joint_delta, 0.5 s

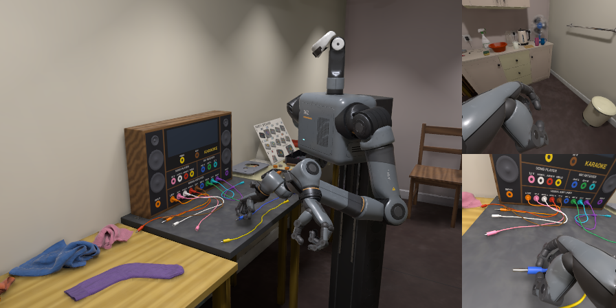R joints -32 15 -38 118 -43 -77 130, 351 -197 32, 41 19 -89, 15 -98 -14, 0, tips 16 33 107, 25 56 108, 6 44 64, -13 41 58. L joints -10 19 -7 128 -25 -108 125, 427 405 211, 54 11 -84, 39 -91 13, 10, tips 18 -28 107, 26 -64 109, 6 -44 75, -13 -40 67. Torso joints 772. Base. Camera 942 1170 702, -36 -90 -25, -93 37 -1

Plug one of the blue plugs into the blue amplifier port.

R510468571635580322503500t502508497i499493497m500501499r500501499 L499500500500500501500499t500500500i500500500m500500501r500500500 B500500500
